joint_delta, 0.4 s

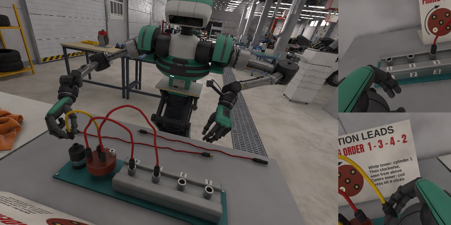R joints 48 56 -48 88 70 -33 57, 637 -239 155, 25 70 -67, 94 -33 0, 11, tips 19 35 123, 24 64 126, 6 60 125, -10 43 56, -22 42 51. L joints 50 85 -64 137 37 -51 96, 428 214 146, 14 -40 -91, -95 -31 -1, 25, tips 16 -27 124, 24 -67 126, 6 -67 125, -10 -40 66, -21 -39 59. Torso joints 285. Base. Camera 989 176 523, -86 -19 -48, -28 95 11

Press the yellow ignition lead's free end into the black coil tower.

R500496499496498501498489t502525489i497484494m500488494r500500500l500500500 L499503499499502503493499t500500500r500500499l500500500 B500500500
